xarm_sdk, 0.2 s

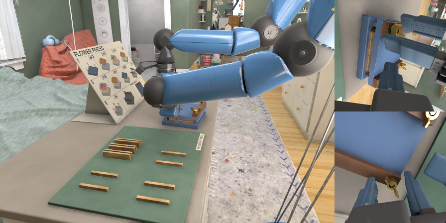R 567 -115 74, 0 0 -100, -49 87 0, 46. L 514 -71 87, -5 -88 -48, -3 -48 88, 0. Base. Camera 354 680 362, 24 -90 -36, -97 -25 -2
right.set_servo_cartesian([567.3, -114.6, 73.8, -179.8, -0.2, -150.9])
right.set_gripper_position(412)
left.set_servo_cartesian([514.0, -71.3, 87.1, 118.5, -0.3, -3.4])
left.set_gripper_position(0)
base.move(0.0, 0.0, 0.0)

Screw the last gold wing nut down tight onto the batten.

right.set_servo_cartesian([566.8, -113.8, 73.4, -179.8, -0.2, -143.4])
left.set_gripper_position(4)
base.move(0.0, -0.1, 0.0)
